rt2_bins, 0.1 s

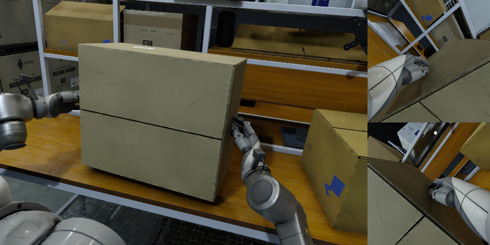R 581 -327 203, 45 89 6, 88 -45 14, 19, tips 27 92 113, 32 121 128, 5 133 134, -21 123 129. L 619 59 219, 33 -94 -5, -94 -33 11, 17, tips 27 -92 113, 32 -120 129, 5 -131 135, -21 -121 130. Camera -83 -381 494, 90 21 -38, 26 -96 7

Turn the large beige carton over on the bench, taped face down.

0 131 128 139 129 145 130 205 127 127 129 128 128 128 128 127 128 128 127 128 130 128 139 130 145 129 210 128 128 128 128 128 128 128 128 128 128 128 128
